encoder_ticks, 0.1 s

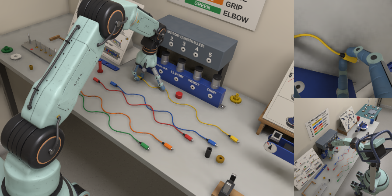R joints -6 30 80 9 58 -90, 554 100 15, 0 16 -99, -2 99 16, 84, tips 0 -118 122, 14 8 148, -14 8 148. Torso joints 118. Base. Camera -253 -500 729, 63 44 -64, 62 -78 8
1977,2391,2957,2152,2703,1023,84,0,-118,122,14,8,148,-14,8,148,118,0,0,2048

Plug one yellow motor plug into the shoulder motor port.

1977,2392,2956,2152,2702,1022,67,0,-118,122,6,3,147,-5,3,146,118,0,0,2048
